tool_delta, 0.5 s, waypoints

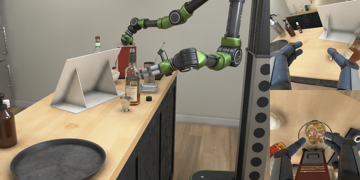R -61 453 2404, 0 100 -1, 99 0 13, 51, tips 0 -34 145, 12 34 147, -12 33 146. L 28 364 1430, -94 33 9, 18 26 95, 68, tips 0 43 145, 12 -42 147, -12 -42 146. Base. Camera 1491, 0 29 96, 100 1 0

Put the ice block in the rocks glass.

R499501479500500500501t500499501i500500500m500500500 L500500500499499499501t500500500i500499500m500500500 B500500500
